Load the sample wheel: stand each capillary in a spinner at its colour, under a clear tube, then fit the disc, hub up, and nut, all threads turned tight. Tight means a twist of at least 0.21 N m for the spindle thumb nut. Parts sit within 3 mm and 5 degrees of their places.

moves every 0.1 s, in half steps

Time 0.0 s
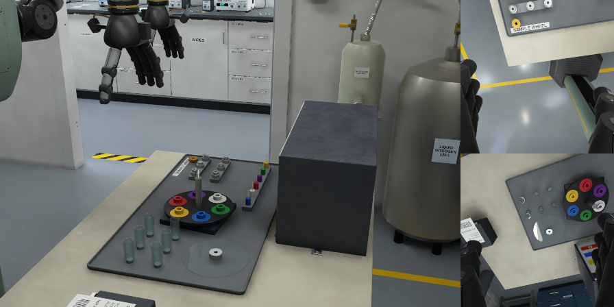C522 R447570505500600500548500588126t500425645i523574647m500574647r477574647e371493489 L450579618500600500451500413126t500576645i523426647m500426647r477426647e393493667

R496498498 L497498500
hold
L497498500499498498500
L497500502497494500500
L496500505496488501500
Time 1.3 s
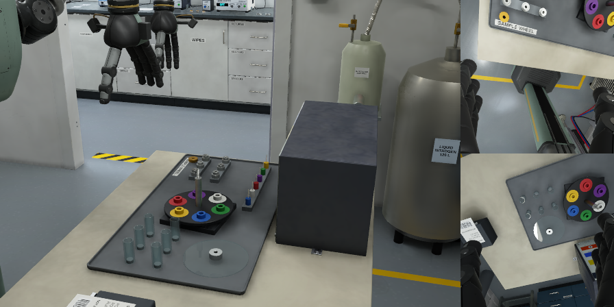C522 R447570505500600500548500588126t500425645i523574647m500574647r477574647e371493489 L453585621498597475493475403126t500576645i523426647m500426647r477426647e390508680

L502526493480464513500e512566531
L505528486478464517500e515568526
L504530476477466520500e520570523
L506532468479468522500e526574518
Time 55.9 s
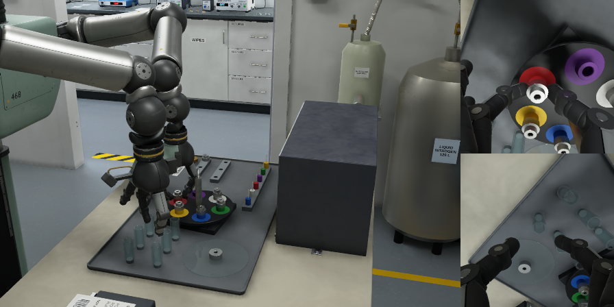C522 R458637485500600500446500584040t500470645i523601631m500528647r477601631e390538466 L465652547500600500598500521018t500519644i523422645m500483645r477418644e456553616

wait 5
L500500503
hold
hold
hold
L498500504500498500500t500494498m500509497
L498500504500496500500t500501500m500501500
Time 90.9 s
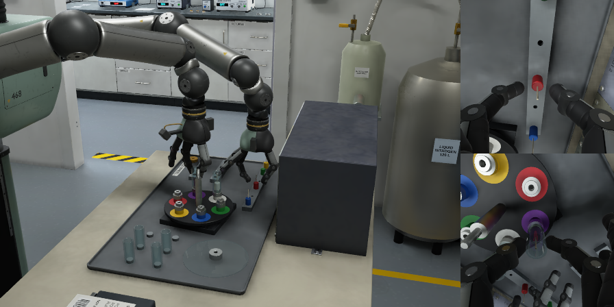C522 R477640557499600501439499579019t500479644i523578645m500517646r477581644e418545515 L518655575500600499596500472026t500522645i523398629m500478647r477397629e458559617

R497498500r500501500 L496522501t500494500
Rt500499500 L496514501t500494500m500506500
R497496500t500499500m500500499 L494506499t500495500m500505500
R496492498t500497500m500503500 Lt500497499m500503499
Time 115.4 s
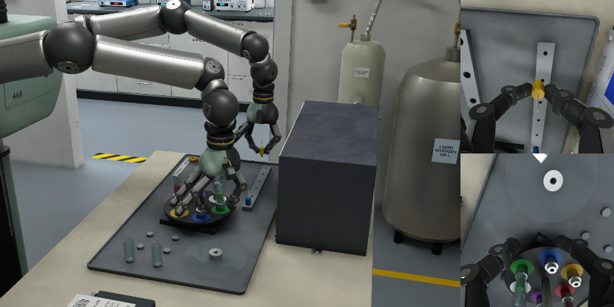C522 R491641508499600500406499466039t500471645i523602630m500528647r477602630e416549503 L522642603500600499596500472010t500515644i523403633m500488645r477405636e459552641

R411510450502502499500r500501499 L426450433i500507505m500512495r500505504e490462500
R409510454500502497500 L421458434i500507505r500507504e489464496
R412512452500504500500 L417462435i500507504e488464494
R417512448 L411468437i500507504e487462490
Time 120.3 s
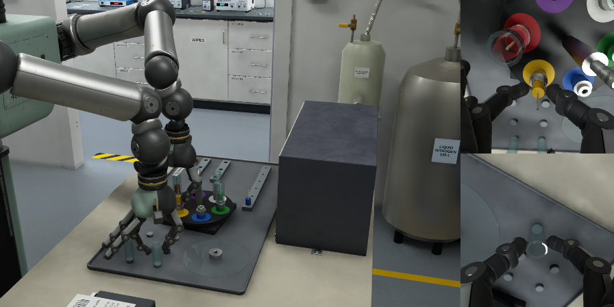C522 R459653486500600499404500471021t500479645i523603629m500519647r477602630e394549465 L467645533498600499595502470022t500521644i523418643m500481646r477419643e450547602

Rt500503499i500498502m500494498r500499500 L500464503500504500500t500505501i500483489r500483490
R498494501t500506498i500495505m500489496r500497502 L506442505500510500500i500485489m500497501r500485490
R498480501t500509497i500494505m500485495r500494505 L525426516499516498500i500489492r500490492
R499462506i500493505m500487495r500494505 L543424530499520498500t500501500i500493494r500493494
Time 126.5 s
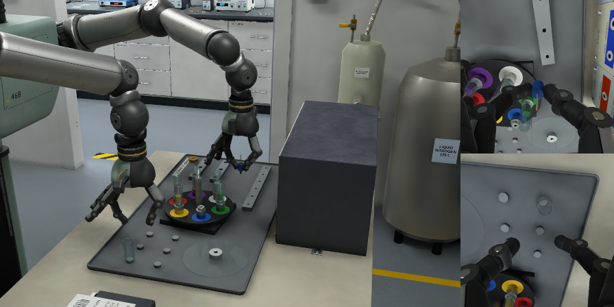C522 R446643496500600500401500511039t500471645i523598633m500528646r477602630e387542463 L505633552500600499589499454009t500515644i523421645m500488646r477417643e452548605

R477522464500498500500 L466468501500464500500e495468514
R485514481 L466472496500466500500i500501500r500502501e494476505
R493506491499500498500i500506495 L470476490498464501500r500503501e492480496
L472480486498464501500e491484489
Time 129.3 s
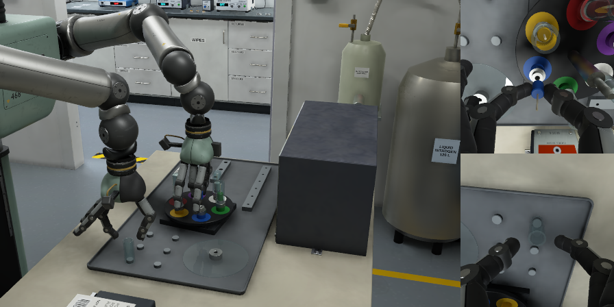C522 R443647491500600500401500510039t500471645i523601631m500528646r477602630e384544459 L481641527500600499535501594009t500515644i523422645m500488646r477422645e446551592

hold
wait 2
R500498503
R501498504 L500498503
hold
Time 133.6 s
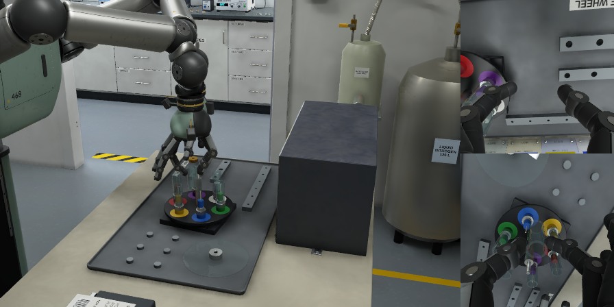C522 R478623524500600500401499485018t500481644i523579645m500516646r477583643e408534496 L476635585500600498541502591046t500533644i523398629m500469646r477398629e453536650

R529500531500490500500i500498500r500499500 L489538594
R514508515499492498500 L487538591503502500500
R504506502 L486540589
R498502497502500499500r500497501 L487542591e481526570
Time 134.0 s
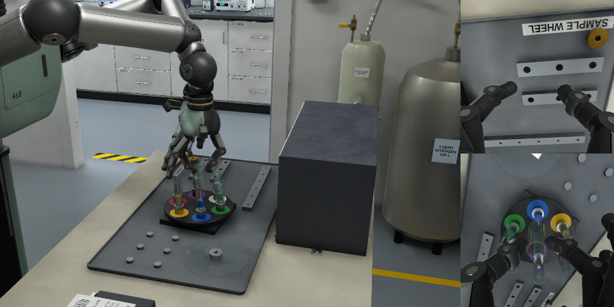C522 R482624527500600499402500480018t500481644i523577645m500516646r477581644e412536503 L474644606500600499542501591046t500533644i523398629m500469646r477398629e450542668

L488542590500502500500e475522570
L489540587e474536571
L489536577501502502500e478550563
L490534566503502500500
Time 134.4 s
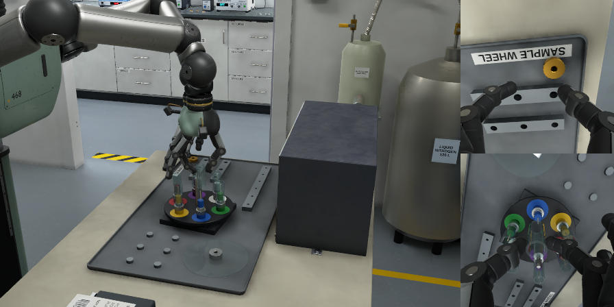C522 R482624527500600500402500481018t500481644i523577645m500516646r477579644e412536503 L472653624499600498543502590046t500533644i523398629m500469646r477398629e444550685

L494524545
L494514525
L495506509
L497500502
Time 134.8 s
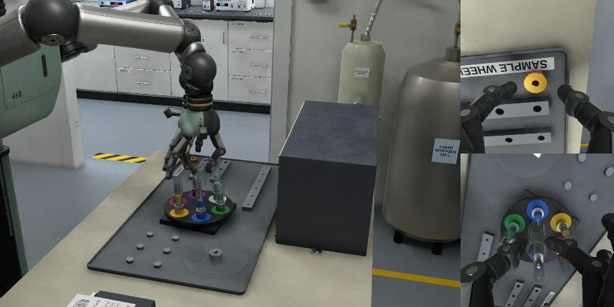C522 R482624527500600500402500481018t500481644i523577645m500516646r477579644e411536503 L472656630500600499544501590046t500533644i523398629m500469646r477398629e441554690

hold
hold
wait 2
R496498498 L498496497
R494498495 L498496494
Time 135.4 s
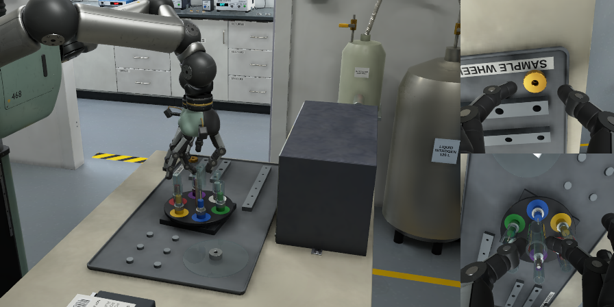C522 R482624527500600500402500481018t500481644i523577645m500516646r477579644e411536503 L472656629500600499544501590046t500533644i523398629m500469646r477398629e441554690

hold
L498498497
hold
hold
R496510498
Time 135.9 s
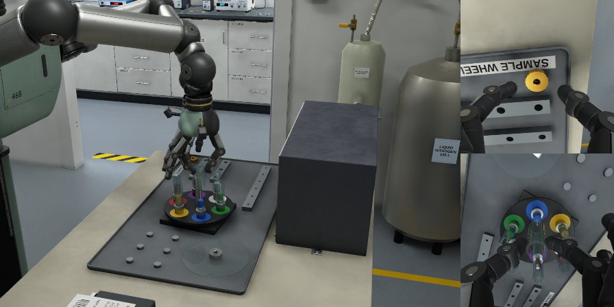C522 R481624527500600500402500481018t500481644i523577645m500516646r477579644e411536502 L472656629500600499544501590046t500533644i523398629m500469646r477398629e442554689

R496524498
R496532498
R496534498
R496534498
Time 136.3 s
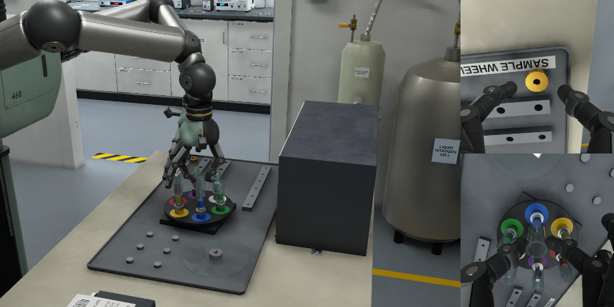C522 R481631527500600500402500481018t500481644i523577645m500516646r477579644e412539501 L472656629500600499544501590046t500533644i523398629m500469646r477398629e442554689

R497532500
R497526500
R496522498
R496518498
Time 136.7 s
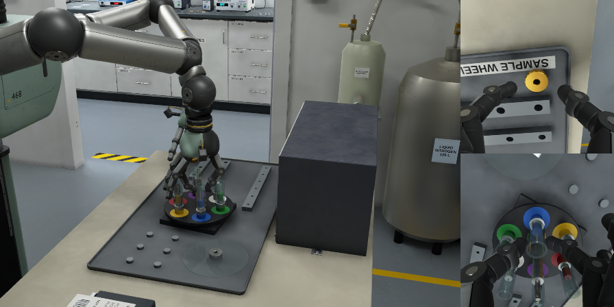C522 R481638527500600500402500481018t500481644i523577645m500516646r477579644e414543500 L472656629500600499544501590046t500533644i523398629m500469646r477398629e442554689

R497514500
R496508501
hold
hold
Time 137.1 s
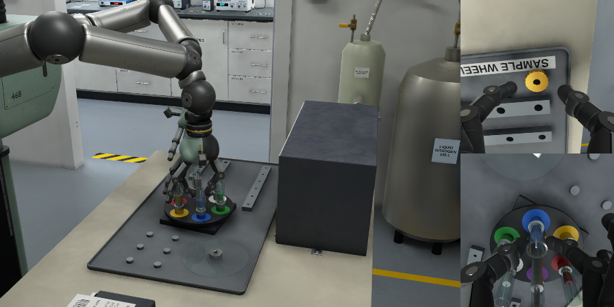C522 R481640527500600500402500481018t500481644i523577645m500516646r477579644e414544500 L472656629500600499544501590046t500533644i523398629m500469646r477398629e442554689

hold
hold
hold
R497498500501498502500t500505499m500494498
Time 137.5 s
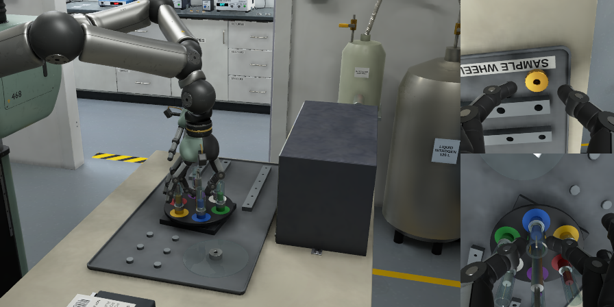C522 R481640527500600500402500481018t500481644i523577645m500516646r477579644e414544500 L472656629500600499544501590046t500533644i523398629m500469646r477398629e442554689

R499498498501496502500t500500501m500499500
R498500497500496500500t500499500m500501500
R496498498
Rt500499499m500501499
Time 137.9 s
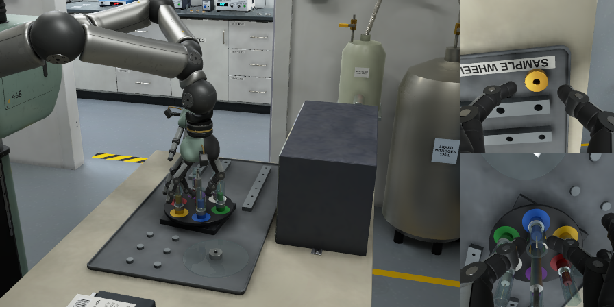C522 R481640527499600500402499478021t500479645i523577645m500518646r477579644e414544501 L472656629500600499544501590046t500533644i523398629m500469646r477398629e442554689

R497496500t500499500i500502499m500501500r500502499
R497492500t500494500i500505498m500506500r500504498
R498492497t500491500i500514493m500509500r500513493
R501510484t500489500i500514492m500511500r500516490
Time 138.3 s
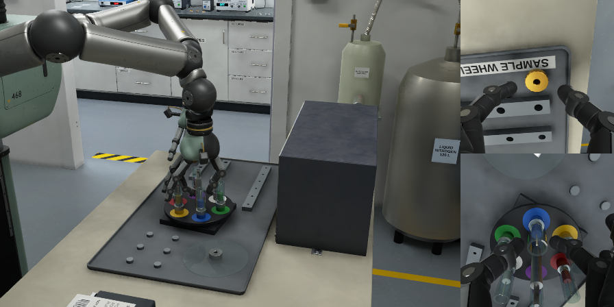C522 R481639527499600500402499478030t500475645i523583642m500523646r477584642e414543501 L472656629500600499544501590046t500533644i523398629m500469646r477398629e442554689

R506532465i500516490r500515490
R513542442i500513491r500511492
R520542421500502497500i500508494r500507494
R523538409i500504496r500504496
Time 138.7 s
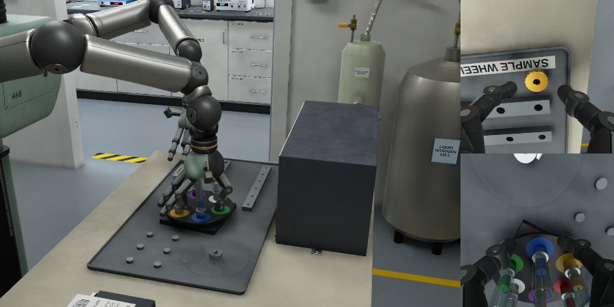C522 R485647515500600500402500479045t500467645i523600631m500531646r477600632e415549498 L472656629500600499544501590046t500533644i523398629m500469646r477398629e442554689

R522532410i500502498r500503498e511552494
R519526420500502500500i500502498e514558505
R515522435
R510516454
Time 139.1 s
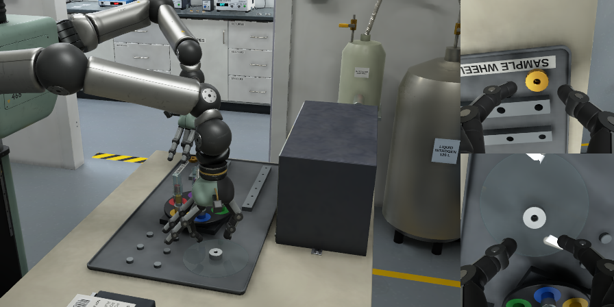C522 R490653497499600501402500480046t500467644i523602629m500531646r477603629e417559497 L472656629500600499544501590046t500533644i523398629m500469646r477398629e441554689

R504510472
R499504486
hold
R496498501499500498500
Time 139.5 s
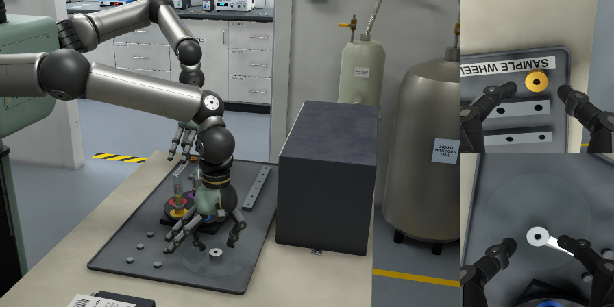C522 R491655493500600500402500480046t500467644i523602629m500531646r477603629e417561497 L472656629500600499544501590046t500533644i523398629m500469646r477398629e441554689

hold
hold
R494508499t500501500m500499500
R494518499t500505500m500496500
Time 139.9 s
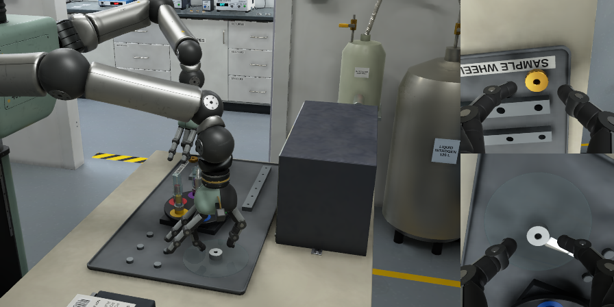C522 R491656493500600500402500480046t500467644i523602629m500531646r477603629e417561497 L472656629500600499544501590046t500533644i523398629m500469646r477398629e441554689

R494522499t500508500m500492500
R494520499t500511500m500490500
R494514499t500511500m500489500
R497506500t500502500i500500501m500497500
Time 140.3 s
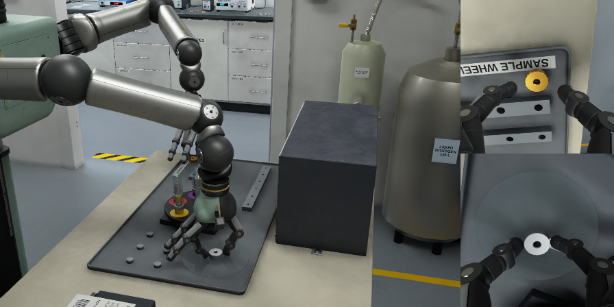C522 R491660493500600500402500480027t500477645i523602629m500521646r477603629e417564497 L472656629500600499544501590046t500533644i523398629m500469646r477398629e441554689

Rt500505499i500497503m500493498r500497502
R494502499t500507497i500494505m500487495r500494505
Rt500509497i500494505m500486495r500494505
Rt500510497i500494505m500486495r500494505
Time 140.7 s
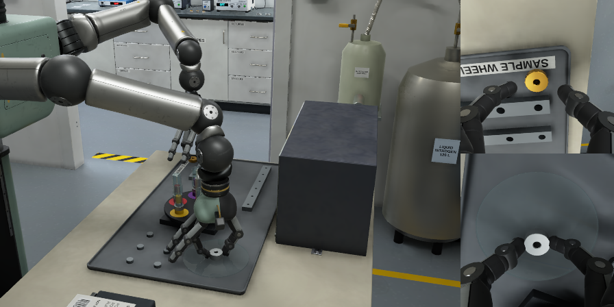C522 R491660493500600500402500480023t500479644i523598633m500519646r477598633e417564497 L472656629500600499544501590046t500533644i523398629m500469646r477398629e442554689

R494498499i500494505r500494505
R494494499i500493505r500493505
R496484501i500493505m500486495r500493505
R496468501
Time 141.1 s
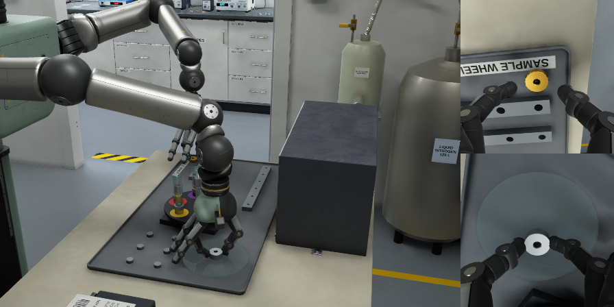C522 R491659494500600500402500480022t500479644i523590639m500519646r477590639e417563497 L472656629500600499544501590046t500533644i523398629m500469646r477398629e441554689

R494440499500502500500i500495503r500496503
R494416502500504500500
R490402520i500498501r500499500
R486404541500504500500i500498501r500501499
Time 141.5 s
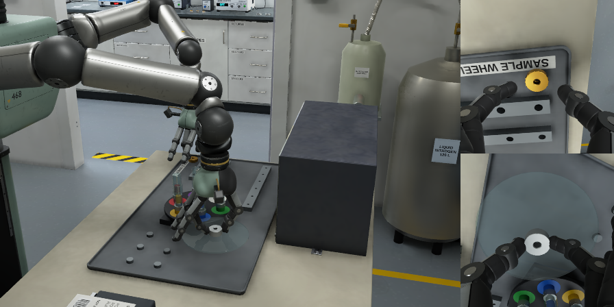C522 R490643496500600500402500482022t500479644i523585642m500519646r477587642e415553496 L472656629500600499544501590046t500533644i523398629m500469646r477398629e441554689

R481416560500504500500
R477428578501504502500i500497501
R473444589501504502500
R473456596500504500500i500497501e493458531
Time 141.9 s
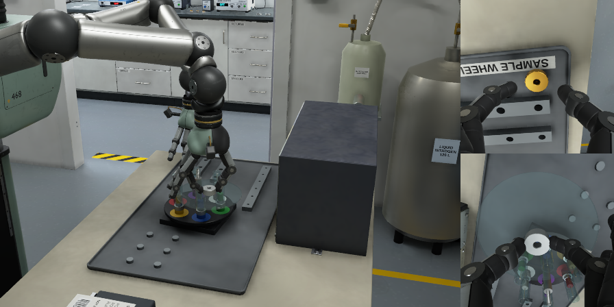C522 R486627512500600500401500485022t500479644i523582643m500519646r477584643e413542499 L472656629500600499544501590046t500533644i523398629m500469646r477398629e441554689

R472468595500504500500i500496502e495460536
R470474599501504502500
R474486591501504502500
R477496578500504500500e503488536
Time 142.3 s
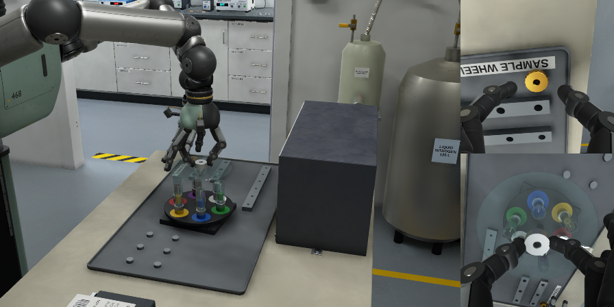C522 R481622534500600499401500488022t500479644i523579645m500519646r477584643e412535506 L472656629500600499544501590046t500533644i523398629m500469646r477398629e442554689

R482506552502504499500e502490526
R490512526
R495508509
hold
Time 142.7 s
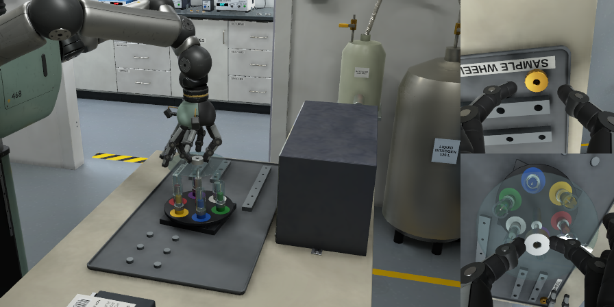C522 R479624542500600500401500490022t500479644i523578645m500519646r477584643e412534509 L472656629500600499544501590046t500533644i523398629m500469646r477398629e442554689

hold
hold
R497506500
R497516500
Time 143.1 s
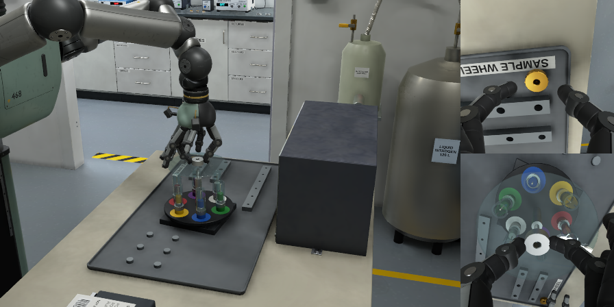C522 R479625542500600500401500490022t500479644i523578645m500519646r477584643e413535509 L472656629500600499544501590046t500533644i523398629m500469646r477398629e442554689

R499522498
R498522497
R496522498499502498500
R496520498
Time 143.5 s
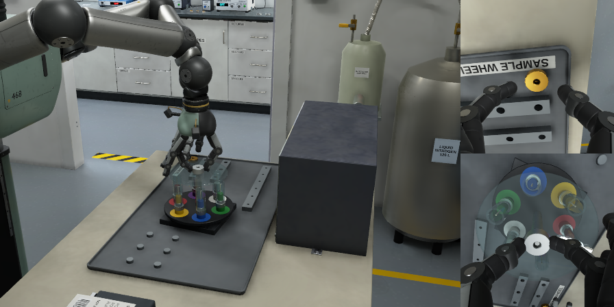C522 R479631542501600500400501491022t500479644i523578645m500519646r477584643e414538508 L472656629500600499544501590046t500533644i523398629m500469646r477398629e442554689

R497518500500500500500
R496514498
hold
hold
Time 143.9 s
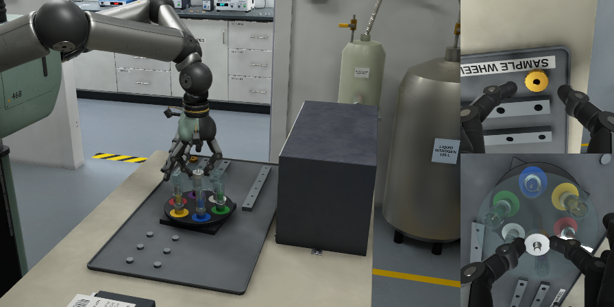C522 R479633542500600500400500491022t500479644i523578645m500519646r477584643e414540508 L472656629500600499544501590046t500533644i523398629m500469646r477398629e442554689

hold
R497498500500502500500t500504499m500493498r500503499 L496508498500502500500t500497500m500503500
R497498500500504500500t500501500m500499500r500501500 L496516498t500494500m500507500
Rt500499500m500501500 L496520498t500491500m500510500
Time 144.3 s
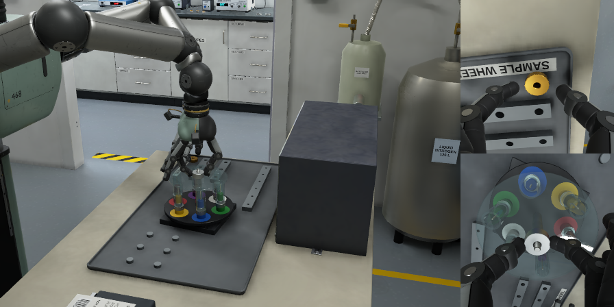C522 R479633542500600500400500492024t500478644i523578645m500520646r477585643e415540508 L472659629500600499544501590039t500530645i523398629m500473646r477398629e442554689

Rr500498501 L496520498t500489500m500510500
Rt500499500m500501500 L498512497t500497500i500501501m500505499r500501501e506522498
R496498498t500498500i500502499r500499501 L499506498i500499500m500501500r500499500
R496492498t500494500i500506497m500505500r500504498 Lt500498500i500501500m500505499r500501501
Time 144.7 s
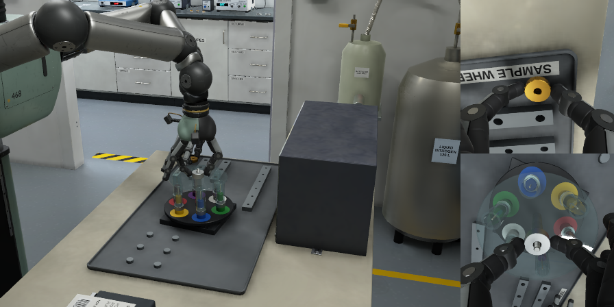C522 R479633542500600500400500492027t500476644i523579645m500522646r477584643e415540508 L472661629500600499545501590028t500524644i523397629m500479646r477397629e443558689

R498484497t500490500i500514492m500509500r500512492 L497502500t500493499i500503503m500512497r500504503
R493472491t500490500i500514492m500510500r500512491 Lt500489497i500506505m500518494r500507506
R484460477i500513491r500508494 Li500507505r500507505
R473454452i500511492r500510492 L497498500t500489497i500507505r500505504
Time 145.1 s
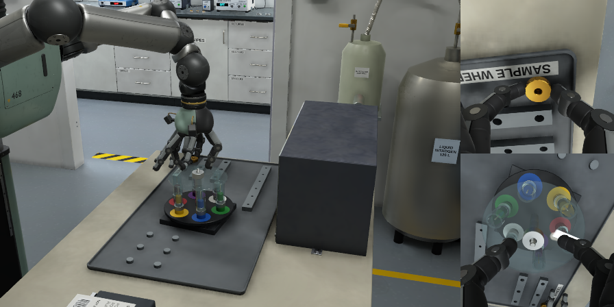C522 R477626538501600500400501492047t500467644i523595635m500532646r477592638e412536506 L472661629500600499544501590024t500523644i523406636m500481646r477408638e443558689

R463456433i500508493r500510492 L496494498i500507505r500504503
R456464420 L496484498i500507504
R452470418500498500500i500502498 L498472497500498500500i500507504r500501501
R451474417i500504496r500502498 L499454486500490500500i500507504
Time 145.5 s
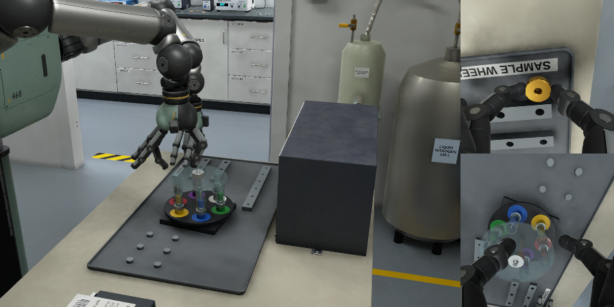C522 R468619521501600500400501491049t500466644i523599633m500532646r477601630e403530490 L471657628500600499543501590024t500523644i523414641m500481646r477411640e442557690

R452480418i500504496 L499442473500480500500i500507504e507468482
R452482415r500501499 L503440455500472500500e516462465
R454486417501500502500i500504496r500503497 L504446439500466500500e523466452
R458490426501498502500i500504496r500503497 L505450431500462500500
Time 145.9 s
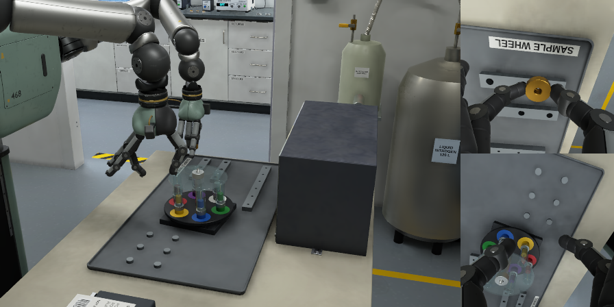C522 R458615503500600500400501491049t500466644i523598633m500532646r477600631e391527476 L472645617500600499521501598024t500523644i523420644m500481646r477411640e445550683

R466494440 L505456428502464499500
R477496460r500503497e479494483 L505462425500464500500
R486498478i500504496 L504466424500462500500e524470426
R491498492 L505468425500462500500i500502500e518464423
